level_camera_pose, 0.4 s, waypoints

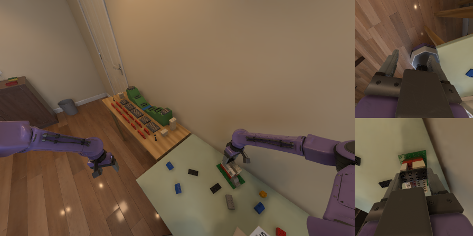R 320 668 387, 1 100 0, 91 -1 41, 63. L -369 629 301, 0 100 0, 98 0 20, 73. Base. Camera 770, 0 65 76, 100 0 0
R580667347501600500591499541063 L408657325500600500598500520073 B500500500

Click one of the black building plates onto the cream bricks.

R580668347501600500591499541053
